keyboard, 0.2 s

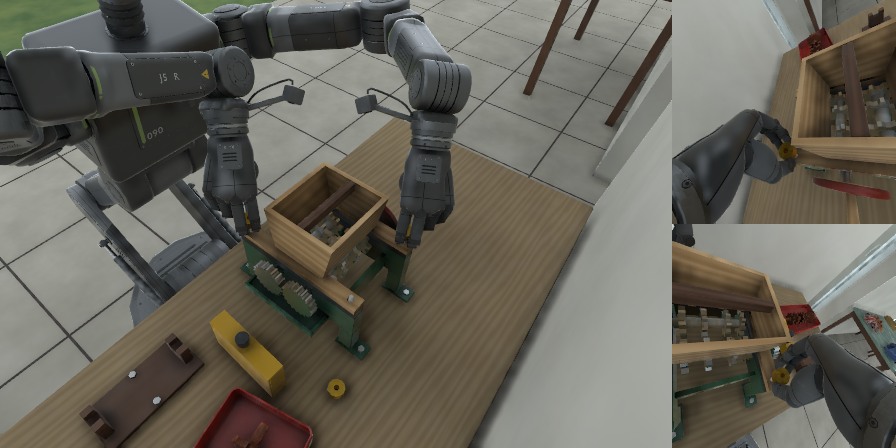R -127 506 448, 0 100 0, 14 0 -99, 19, tips 15 29 124, 24 63 126, 6 63 125, -10 43 56, -22 42 51. L 128 506 429, 0 100 0, 12 0 99, 18, tips 15 -31 124, 24 -65 125, 6 -63 125, -10 -43 56, -22 -42 51. Base. Camera 1455, 2 76 65, 100 -3 0

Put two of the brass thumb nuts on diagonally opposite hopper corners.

R> f5 x15 L> d1 f5 w2 x15
